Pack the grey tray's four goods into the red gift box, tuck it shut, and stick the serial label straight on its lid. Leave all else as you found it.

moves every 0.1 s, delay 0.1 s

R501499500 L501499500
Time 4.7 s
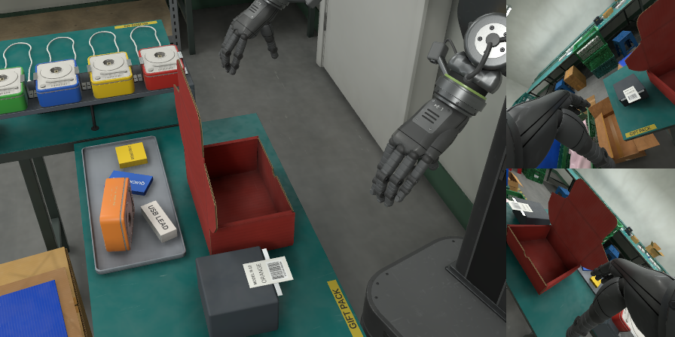C541 R500661515500600500416500446081t513490603i518589604m503590605r489590602l476588586e540622601 L551642407500600500584500554080t513510603i518411604m503410605r489410602l476412586e643595393

Rt500499500i500502500
Rt500493497i500508496m500505498r500502499
Rt499487493i500511494m500512494r500508496l500504497
Rt500483489i500517489m500516490r500512493l499510493
Rt499486489i500516489m500516488r500518487l498515486
Rt499491492i500513491l498513488
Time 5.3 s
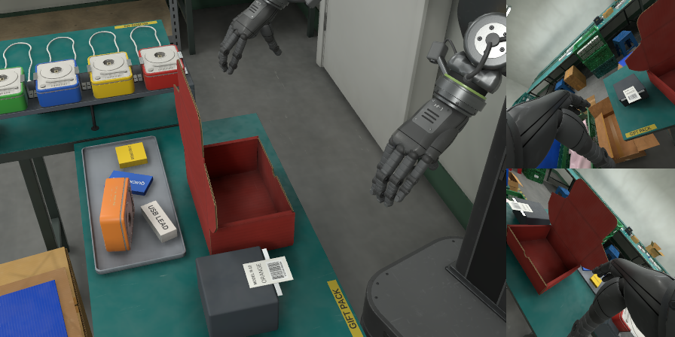C541 R500661515500600500416500446081t512475595i518600599m503602598r489599597l476592583e540622601 L551642407500600500584500554080t513510603i518411604m503410605r489410602l476412586e643595393

Ri500509492m500506494
Rt501498498i500506494r500504497
Ri500505495m500501499l499503496
Ri500504495
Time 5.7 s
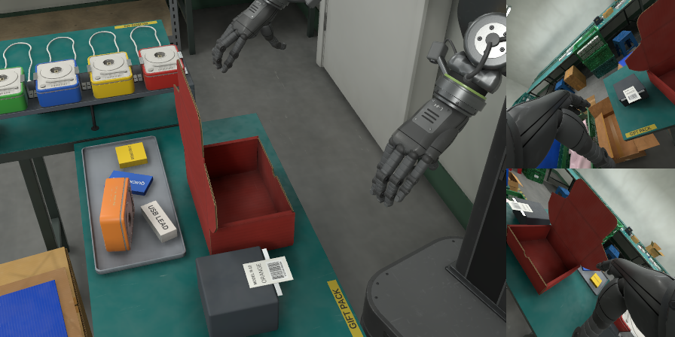C541 R500661515500600500416500446081t513469589i517609593m503611591r489611588l475602574e540622601 L551642407500600500584500554080t513510603i518411604m503410605r489410602l476412586e643595393

Ri501504495
Ri501504495l499503496
Ri501503496
Ri500502496
hold
R500499500l499503496
R496495497498498499500i500499499
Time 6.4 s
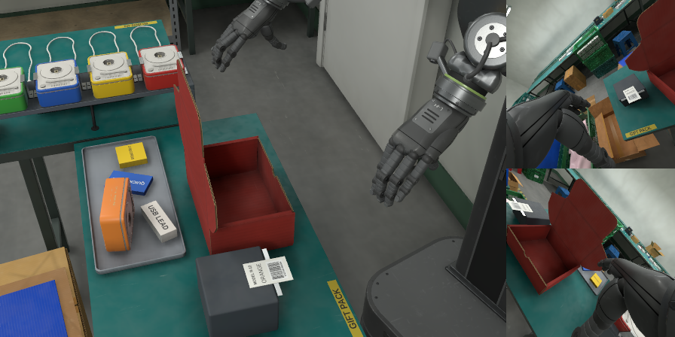C541 R500661515500600500416500446081t513469589i518611590m503611591r489611588l475603573e540622601 L551642407500600500584500554080t513510603i518411604m503410605r489410602l476412586e643595393

R490490494496495498500i500498501
R482482489494491495500l500502498
R476477485492488494500
R476477485492488494500
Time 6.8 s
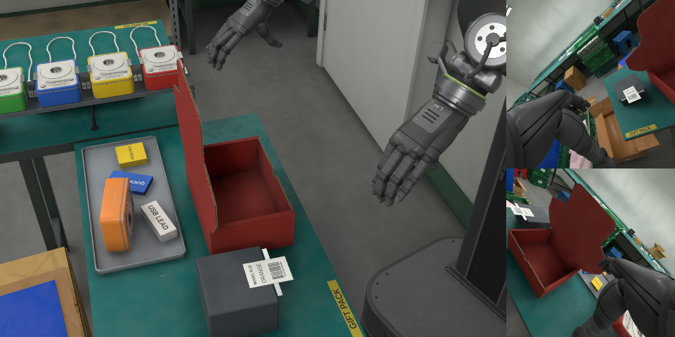C541 R496658513503600496419501441081t513469589i518610589m503611591r489611588l474605570e538622599 L551642407500600500584500554080t513510603i518411604m503410605r489410602l476412586e643595393

R480482488493490496500
R488488493495494498500
hold
hold
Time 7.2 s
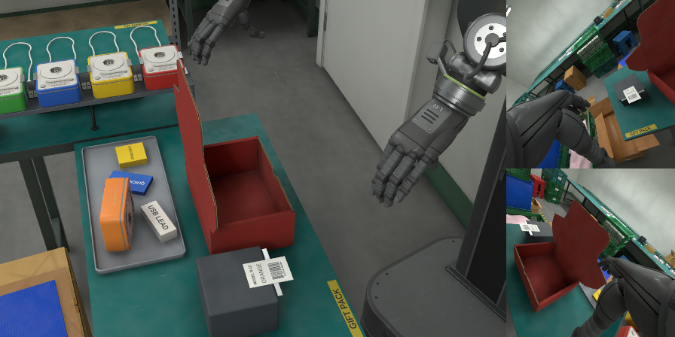C541 R490653509509599491425500433081t513469589i518610590m503611591r489611588l474605569e536621596 L551642407500600500584500554080t513510603i518411604m503410605r489410602l476412586e643595393

hold
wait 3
R502499500
R503499500
hold
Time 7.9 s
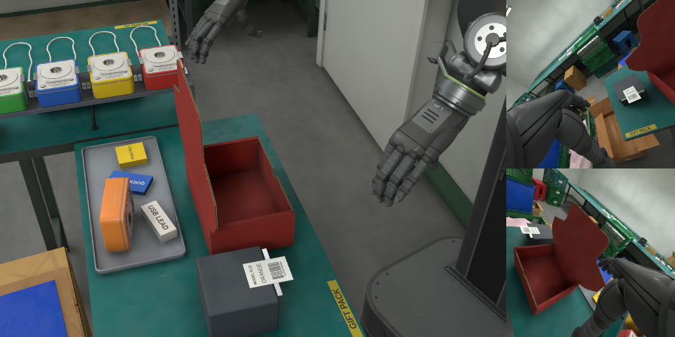C541 R490652509509599489426500433081t513469589i518610590m503611591r489611588l474605569e536621596 L551642407500600500584500554080t513510603i518411604m503410605r489410602l476412586e643595393

hold
hold
hold
B501497501
B505490503
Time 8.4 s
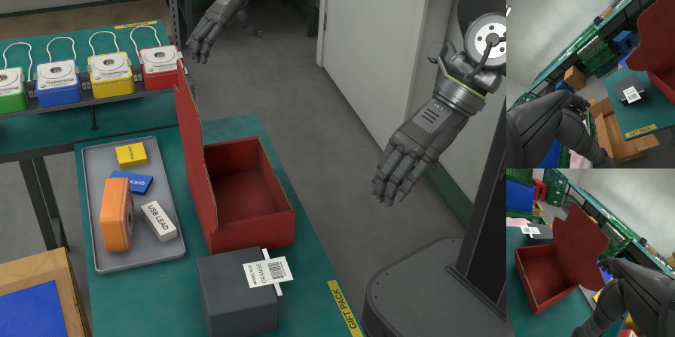C541 R490652508509599489426500433081t513469589i518610590m503611591r489611588l474605569e536621596 L551642407500600500584500554080t513510603i518411604m503410605r489410602l476412586e643595393

L501500501 B511479507
B517469510
R496502503500500499500 B522459513
B527452515
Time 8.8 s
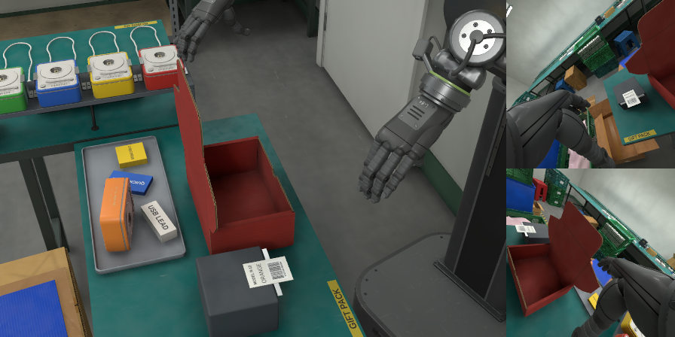C541 R482652510509599490427499431081t513469589i518610590m503611591r489611588l474605569e527621598 L545642410500600500583500556080t513510603i518411604m503410605r489410602l476412586e638595397

B530446518
B532442519
B533439520
B534438520
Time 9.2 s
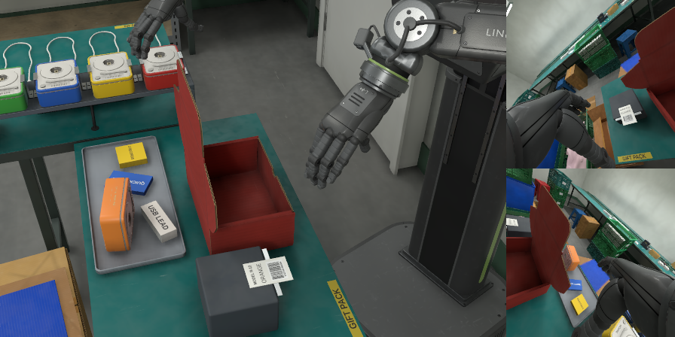C541 R456652515510599491431500427081t513469589i518610590m503611591r489611588l474605569e494621606 L525642419500600500580500560080t513510603i518411604m503410605r489410602l476412586e617595412

B533440520
B531443518
R502499500 B528449517
B524455515
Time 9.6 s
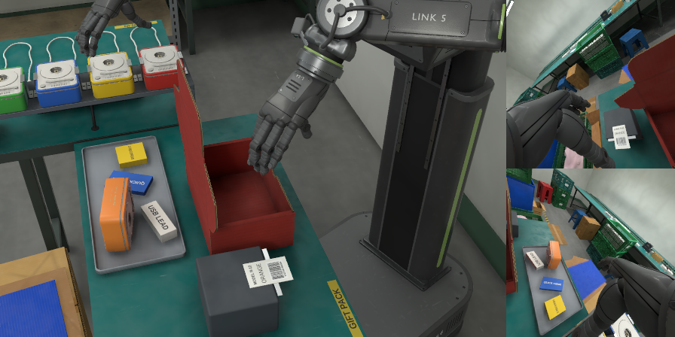C541 R434653518511599491435500424081t513469589i518610590m503611591r489611588l474605569e473621609 L508642425500600500577500564080t513510603i518411604m503410605r489410602l476412586e603595421

B519464512
B514473508
B509484505
hold
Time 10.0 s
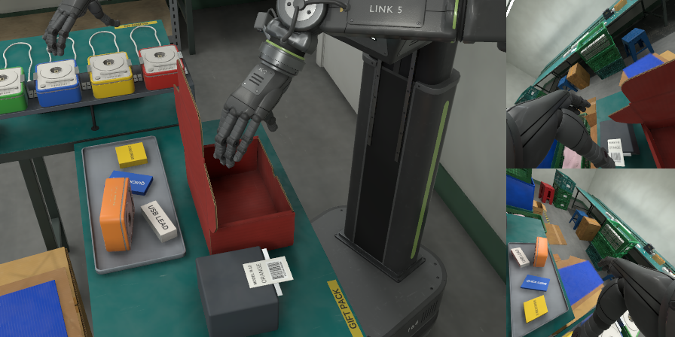C541 R421653519511599491437500422081t513469589i518610590m503611591r489611588l474605569e454621612 L497642429500600500575500567080t513510603i518411604m503410605r489410602l476412586e592595428

hold
hold
hold
hold
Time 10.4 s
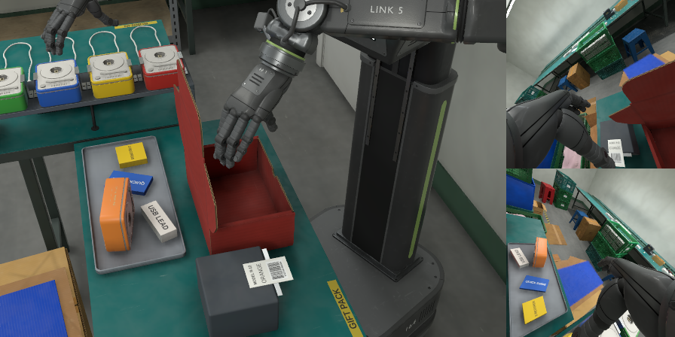C541 R421652518511599491438500422081t513469589i518610590m503611591r489611588l474605569e452621612 L498642428500600500575500567080t513510603i518411604m503410605r489410602l476412586e590595429

hold
hold
hold
R505502490502502499500t500501501i500499501m500499501r500498501l500499501 L509500500
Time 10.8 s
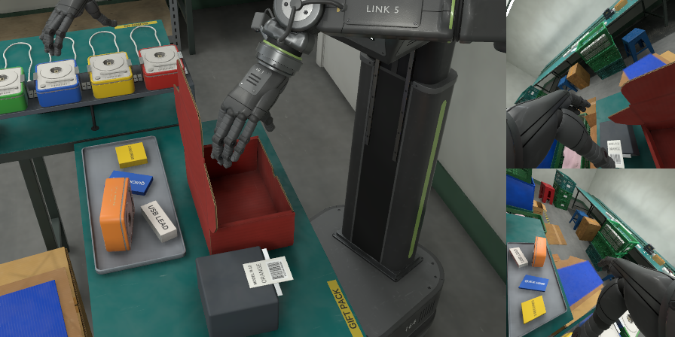C541 R420652519511599491438500422081t513469589i518610590m503611591r489611588l474605569e452621612 L497642429500600500575500567080t513510603i518411604m503410605r489410602l476412586e590595429

R507506478504505499500t500506506i500494506m500493506r500493506l502495506 L515500500501501501500
R510513463507508497500t500511508i500488509m500488509r500488509l502491510 L526501500502503502500
R514517452509512497500t500511508i500488509m500488509r500488509 L535502500503504502500
R517520444510515496500i500486509m500488508r500487508l501490509e483496433 L542502500504505503500
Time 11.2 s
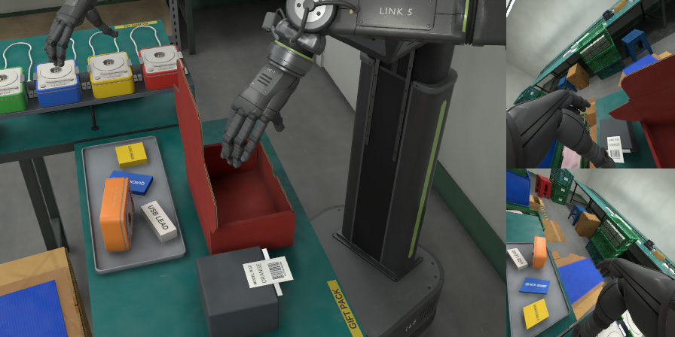C541 R422655512513599495433505426081t513476595i518602596m503603597r489603595l476600576e449621606 L502642429499600501576500566080t513510603i518411604m503410605r489410602l476412586e594596429

R520521439510517497500i500488507m500488507r500487506l501489508e487488425 L544502500504504503500
R520523438510517497500t500503502i500487506m500488505r500488504l500490507e493482421 L545502501504505503500
R519525439509516497500t500504502i500493503m500494502r500496502e500479420 L545502501504505503500
R517527440508514497500t500506503i500495501m500495500r500496501e507481421 L545502501504505502500
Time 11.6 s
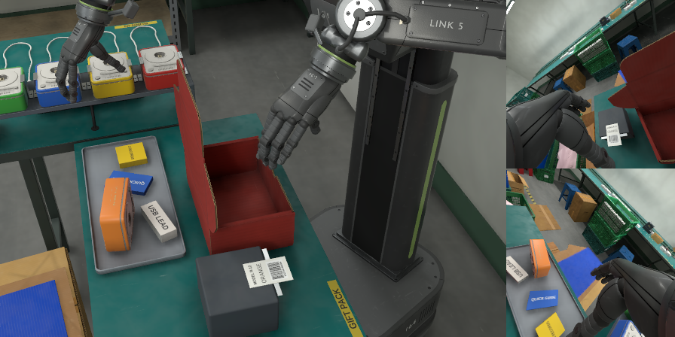C541 R428663490518598505421518441081t513483600i518586605m503588605r489587602l476587586e445616579 L517643428495600506579500561080t513510603i518411604m503410605r489410602l476412586e613604429

R517525439506512497500t500508504m500497500e513486421 L544502501504504502500
R517521438505511498500t500505502e519491421 L544502501504504502500
R518516437504509498500t500505502e524500422 L544502501504505503500
R518516439504508499500t500503501l500501499e529509425 L544502501504505503500
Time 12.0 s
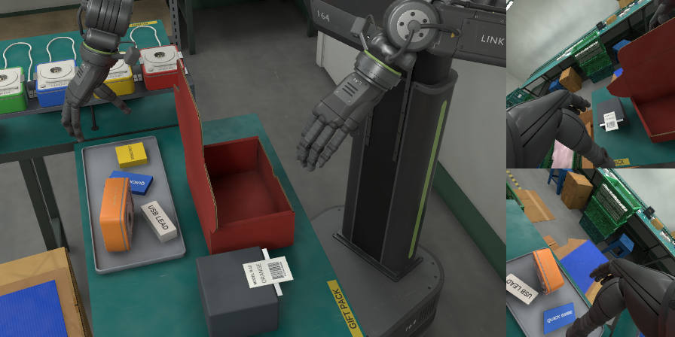C541 R433671471523597510415524453081t513490603i518584605m503585605r489585602l476586587e449613554 L531644428493599510582500557080t513510603i518411604m503410605r489410602l476412586e628614433

R517518443503507499500t500504501l500499501e533514430 L543502501504505502500
R514524453502505499500l501498501e531521443 L536502502503504502500
R511528465501504499500e527524454 L528501502
R507529479l500499501e519521471 L517500502
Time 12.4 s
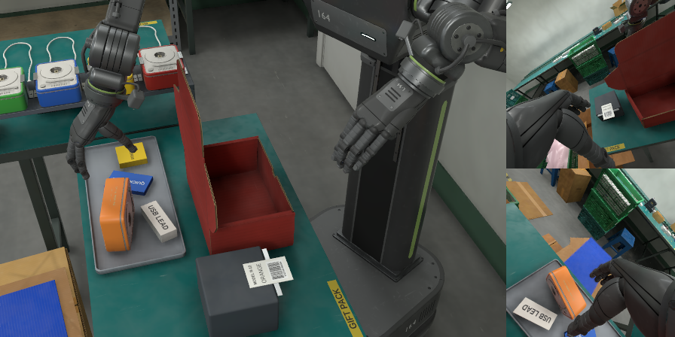C541 R438677454525596512413527460078t513494604i518584605m503585605r489585602l477584588e459618534 L543645428490599514585501553080t513510603i518411604m503410605r489410602l476412586e639624440

R504527489 L508499502501501500500
R501519496
hold
hold
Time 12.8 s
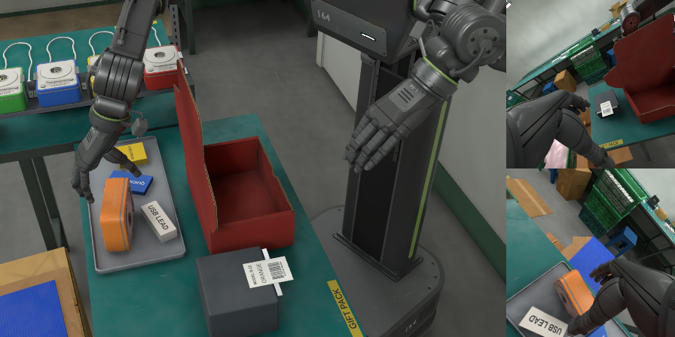C541 R439685451525596512412528461077t513494604i518584605m503585605r489585602l476584588e461622530 L545645428490598515585500553080t513510603i518411604m503410605r489410602l476412586e641625441

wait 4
R500499502 L500499502
R499499503 L500499503
hold
hold
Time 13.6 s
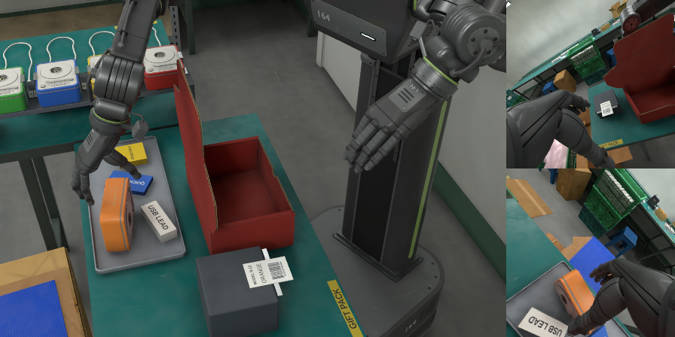C541 R439685451525596511412527461077t513494604i518584605m503585605r489585602l476584588e461622530 L545645428490598515585500553080t513510603i518411604m503410605r489410602l476412586e641625441

hold
hold
R501510502t500506500i500494500m500495500r500495500l500495502
R501520502t500512500i500488500m500489500r500490500l501490504
R501529503t500512500i500488500m500488500r500489500l500489503
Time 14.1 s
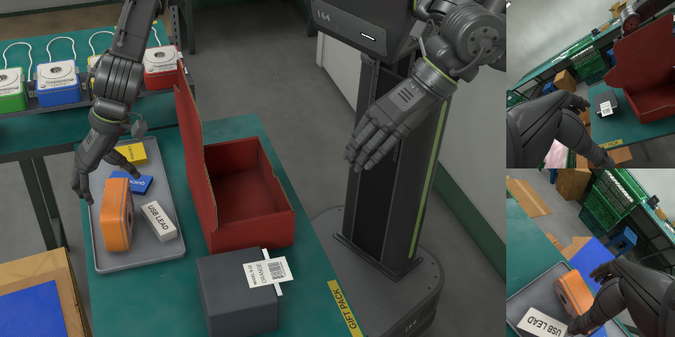C541 R439685451525596511412527461076t513495604i518583605m503584605r489585602l476583589e461622530 L545645429490598515585500553080t513510603i518411604m503410605r489410602l476412586e641625441

R500531502t500511500i500488500m500488500r500489500l500488501
R500525502t500512500i500491500m500488500r500489500l500490500
R501518502t500513500i500502500m500488500r500489500
Rt499500500m500488500r500488500l500493499
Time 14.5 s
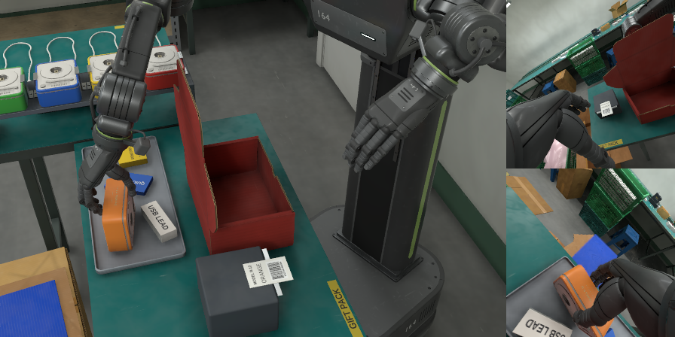C541 R439695451525596511412528461045t513510605i517568605m503567606r490569602l477565592e462629529 L545645429490598515585500553080t513510603i518411604m503410605r489410602l476412586e641625441

Rt500499500i500499500m500493500r500491500l500493500
Rt500509499i500491500m500498499r500498500l500500499
Rt501524496i500486499m500499499l500503500 L500499501
Rt502532492i500485498m500497498
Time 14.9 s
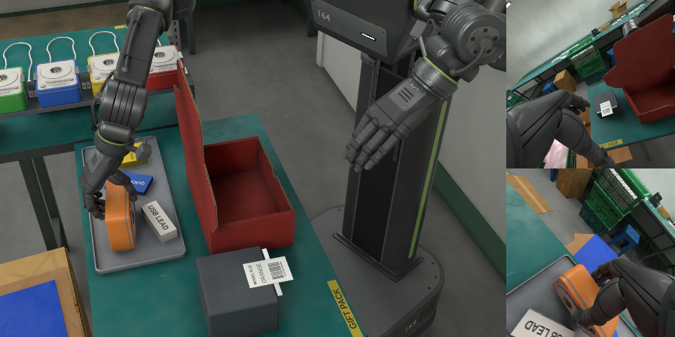C541 R439696452525596511412527461044t513509605i517569605m503562606r490559602l477559592e462629529 L545645429490598515585500553080t513510603i518411604m503410605r489410602l476412586e641625441

Rt501528493m500495498
R500501501t501527493i500483497m501490498r500497500l500497500
Rl500497500
hold
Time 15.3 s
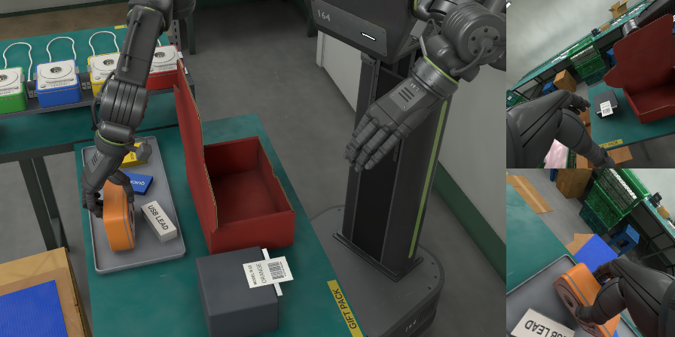C541 R439696452525596511412527461039t513514605i518567605m504564605r489560603l477560592e462629529 L545645429490598515585500553080t513510603i518411604m503410605r489410602l476412586e641625441

Rr500496499
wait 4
R501499501
R501496501
R501491501
R501485501
R500480502
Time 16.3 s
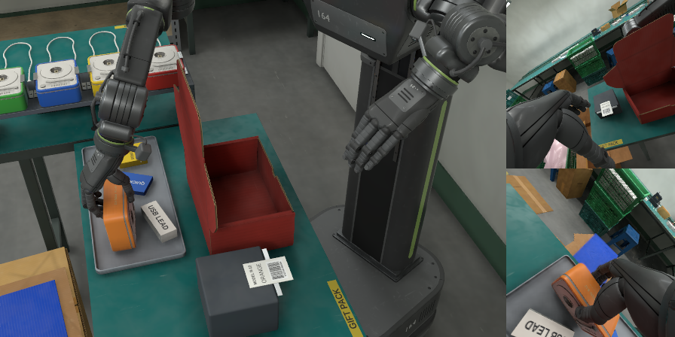C541 R439695451525596511412527461039t513514605i518567605m504564606r489560602l477560592e462629529 L545645428490598515585500553080t513510603i518411604m503410605r489410602l476412586e641625441

R500479502
R500483502
hold
hold
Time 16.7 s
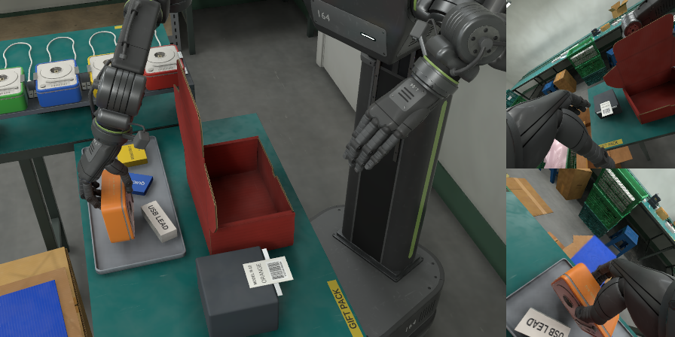C541 R439690451525596511412527461039t513514605i518567605m504564606r489560602l477560592e461626530 L545645429490598515585500553080t513510603i518411604m503410605r489410602l476412586e641625441

hold
hold
R500487504500499500500
R499476508500497500500e494486507
R497461516500493499500e487477517
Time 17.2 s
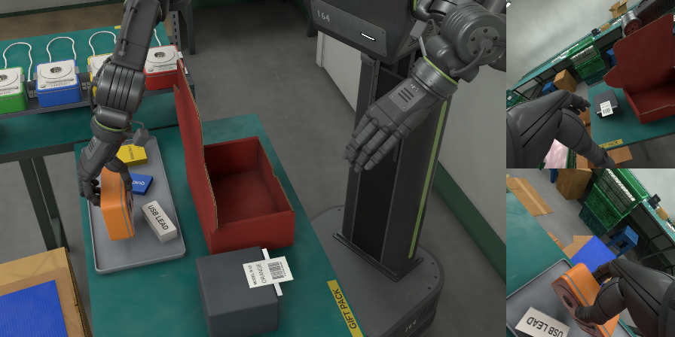C541 R439688452525596511412527460039t513514605i518567605m504564606r489560602l477560592e461625531 L545645428490598515585500553080t513510603i518411604m503410605r489410602l476412586e641625441

R495451524500488498500e482472527
R494446534501484497500e480465537
R494443541501480496500e480463543
R495443547501478496500e483459547
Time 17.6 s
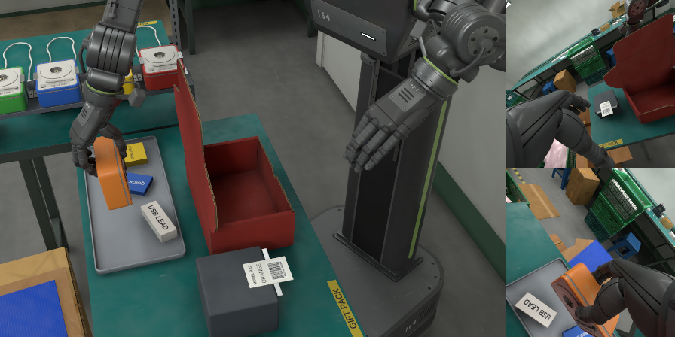C541 R437674459525596515418529450039t513514605i518567605m504564606r489560602l477560592e456617538 L545645429490598515585500553080t513510603i518411604m503410605r489410602l476412586e641625441

R498444550501476496500e486462550
R502447552501475496500e490463551
R506449553501474496500e494466551
R512453554501474496500e498466551
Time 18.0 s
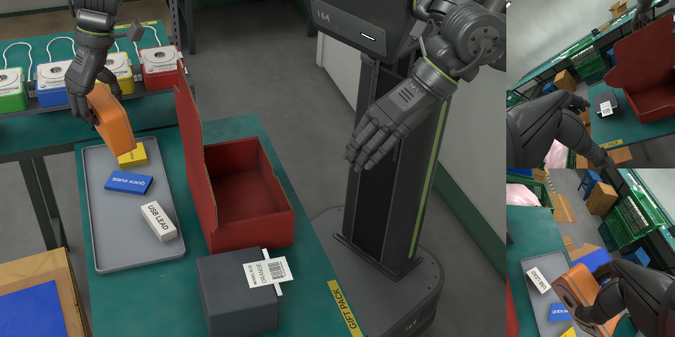C541 R437655476523595523437533429039t513514605i518567605m504564606r489560602l477560592e450601559 L545645429490598515585500553080t513510603i518411604m503410605r489410602l476412586e641625441

R519455555501474497500e502467551
R528459554502475497500e505470551
R536463553502475498500e508473549
R545470550503475498500e510477543
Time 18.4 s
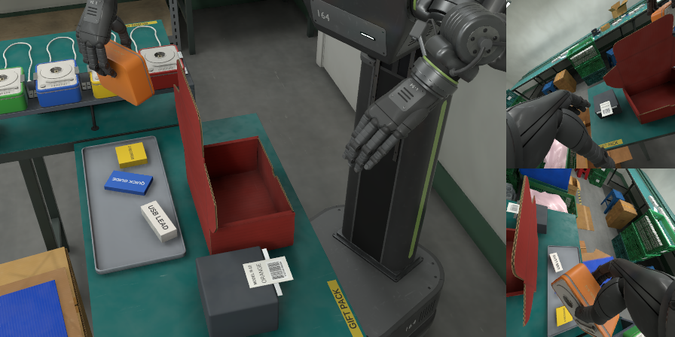C541 R443643491519594529457534417039t513514605i518567605m504564606r489560602l477560592e451594571 L545645429490598515585500553080t513510603i518411604m503410605r489410602l476412586e641625441

R553477545504475498500e513477537
R561487537506475498500e514477523
R566496527508476499500e512480507
R569508514511477499500e510483486
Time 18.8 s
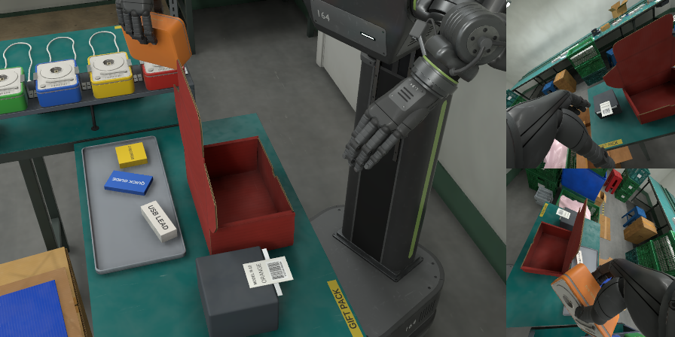C541 R459636504511592536481538409039t513514605i518567605m504564606r489560602l477560592e454586584 L545645429490598515585500553080t513510603i518411604m503410605r489410602l476412586e641625441

R568518501513479499500e508486465
R565528488515479499500e509489444
R559535477516480500500e511494429
R550541469515480500500e513504419
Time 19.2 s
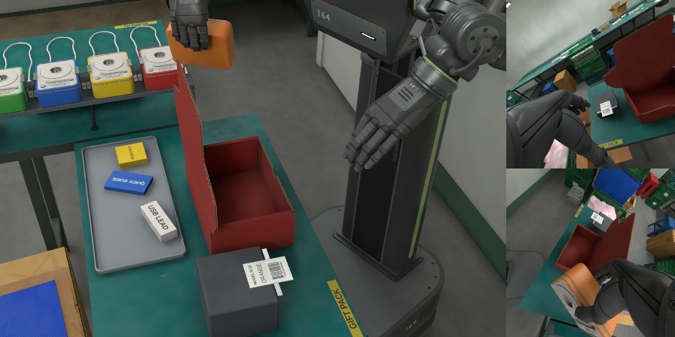C541 R479642505501586550502550414039t513514605i518567605m504564606r489560602l477560592e457581577 L545645429490598515585500553080t513510603i518411604m503410605r489410602l476412586e641625441

R541545463515479500500e517512416
R529548458513478500500e523516417
R518551456512478500500e524525422
R507554456510478500500t502527493i499483497m500490497r501496499e522535430
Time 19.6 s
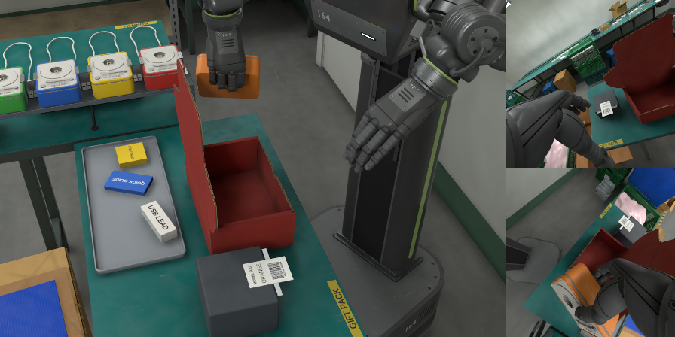C541 R491657491486576564523565428039t513514605i518567605m504564606r489560602l477560592e464584546 L545645428491598515585500553080t513510603i518411604m503410605r489410602l476412586e641625441

R500558458508479500500e519545438
R496561464506482500500e515549449
R494563472504486500500e512550459
R496560482502491500500e506548472
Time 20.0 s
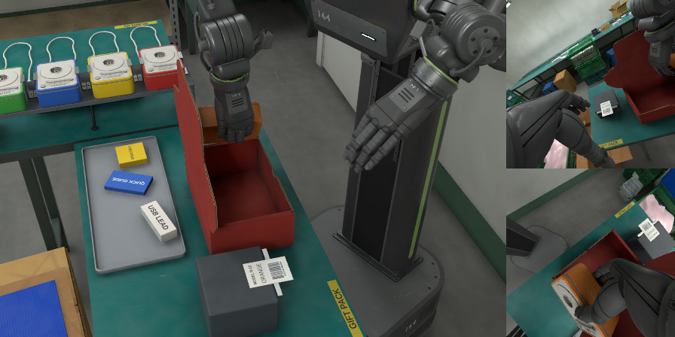C541 R490673480474570566535571439039t514514605i518567605m504564605r490560602l477560592e468594531 L545645428490598515585500553080t513510603i518411604m503410605r489410602l476412586e641625441

R497556491500494500500e503542481
R499547497
R500538500
R501527501
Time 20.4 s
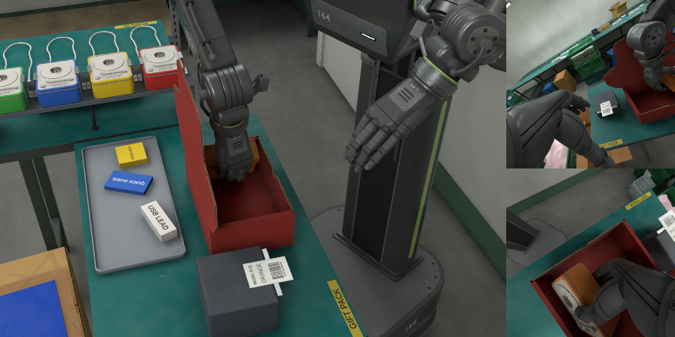C541 R489690476470570565539571442039t514514605i518567605m504564605r490560602l477560592e470608524 L545645429490598515585500553080t513510603i518411604m503410605r489410602l476412586e641625441

R501518501
R501510501e499511499
R500504501
hold
